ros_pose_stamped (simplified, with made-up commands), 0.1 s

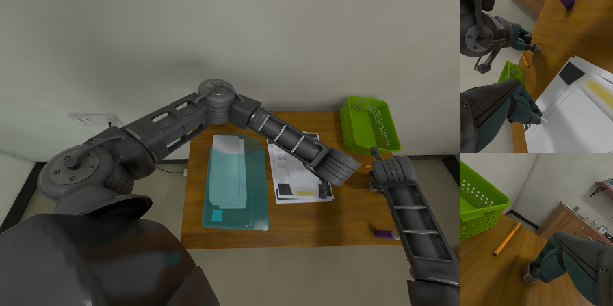R 725 -171 19, 6 -7 -100, 74 -67 9, 0, tips 12 38 125, 18 46 124, 6 44 73, -10 40 65. L 587 36 58, 15 49 -86, -85 51 14, 0, tips 10 -41 126, 18 -49 125, 6 -44 65, -10 -43 57. Base. Camera 196 49 598, 24 34 -91, 81 -58 0
right_pose: {position: {x: 0.7254, y: -0.1705, z: 0.0191}, orientation: {x: 0.913, y: 0.406, z: 0.015, w: 0.043}}
right_gripper: {position: 0.0000}
right_thumb: {thumb_x: 0.0121, thumb_y: 0.0381, thumb_z: 0.1246}
right_index: {index_x: 0.0178, index_y: 0.0462, index_z: 0.1239}
right_middle: {middle_x: 0.0063, middle_y: 0.0439, middle_z: 0.0726}
right_ring: {ring_x: -0.0102, ring_y: 0.0402, ring_z: 0.0648}
left_pose: {position: {x: 0.5870, y: 0.0356, z: 0.0577}, orientation: {x: -0.459, y: 0.848, z: 0.187, w: 0.188}}
left_gripper: {position: 0.0000}
left_thumb: {thumb_x: 0.0104, thumb_y: -0.0406, thumb_z: 0.1255}
left_index: {index_x: 0.0180, index_y: -0.0492, index_z: 0.1249}
left_middle: {middle_x: 0.0063, middle_y: -0.0444, middle_z: 0.0645}
left_ring: {ring_x: -0.0101, ring_y: -0.0429, ring_z: 0.0567}
base: {forward: 0.0000, left: 0.0000, turn_left: 0.000}

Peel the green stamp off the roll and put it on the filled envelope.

right_pose: {position: {x: 0.7288, y: -0.1714, z: 0.0141}, orientation: {x: 0.932, y: 0.360, z: 0.013, w: 0.043}}
right_thumb: {thumb_x: 0.0152, thumb_y: 0.0427, thumb_z: 0.1235}
right_index: {index_x: 0.0171, index_y: 0.0491, index_z: 0.1245}
right_middle: {middle_x: 0.0063, middle_y: 0.0439, middle_z: 0.0718}
right_ring: {ring_x: -0.0102, ring_y: 0.0401, ring_z: 0.0642}
left_pose: {position: {x: 0.5837, y: 0.0448, z: 0.0559}, orientation: {x: -0.421, y: 0.843, z: 0.237, w: 0.237}}
left_thumb: {thumb_x: 0.0159, thumb_y: -0.0554, thumb_z: 0.1216}
left_index: {index_x: 0.0189, index_y: -0.0398, index_z: 0.1213}
left_middle: {middle_x: 0.0063, middle_y: -0.0444, middle_z: 0.0646}
left_ring: {ring_x: -0.0101, ring_y: -0.0429, ring_z: 0.0568}
base: {forward: -0.0001, left: -0.0001, turn_left: 0.000}
